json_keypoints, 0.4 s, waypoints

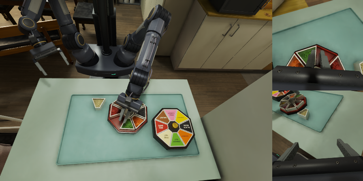R 340 -231 912, 58 45 -68, 56 -82 -7, 110. L 620 120 862, 54 -31 -78, -49 -87 0, 14. Base. Camera 841 103 1479, -53 13 -84, 7 99 10
{"right": {"points": [270.6, -285.7, 993.0, 303.1, -177.7, 916.2, 376.5, -284.6, 906.9]}, "left": {"points": [554.6, 156.9, 955.5, 611.7, 105.3, 861.9, 628.3, 134.6, 861.9]}, "base": [0.0, 0.0, 0.000]}

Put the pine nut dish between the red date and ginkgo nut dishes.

{"right": {"points": [270.6, -285.6, 992.9, 303.2, -177.6, 916.1, 376.6, -284.5, 906.9]}, "left": {"points": [522.8, 128.2, 968.2, 553.6, 59.5, 873.3, 580.4, 79.8, 873.2]}, "base": [-0.1, -0.1, 0.000]}
